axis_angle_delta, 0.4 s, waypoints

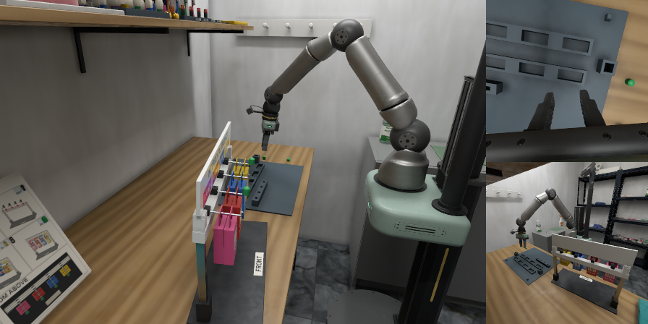R 550 -191 117, 13 3 -99, 26 -97 0, 36. Base. Camera 302 1076 573, 24 -89 -38, -96 -27 1

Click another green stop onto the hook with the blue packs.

position: 1.9 -14.1 -6.2; rotation: 0.26 -0.96 0.11 0.9
